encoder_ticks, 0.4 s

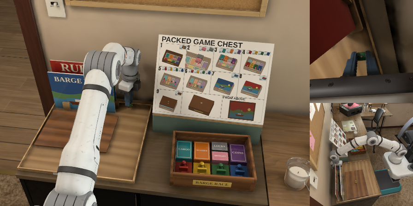R joints 1 56 66 5 60 -79, 737 4 50, -5 7 -100, 97 -24 -6, 17. Torso joints 438. Base. Camera -395 -282 1007, 76 12 -64, 15 -99 0
2059,2689,2799,2100,2735,1148,17,438,0,0,2048

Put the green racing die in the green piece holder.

2051,2622,2911,2027,2683,1370,0,439,0,0,2048
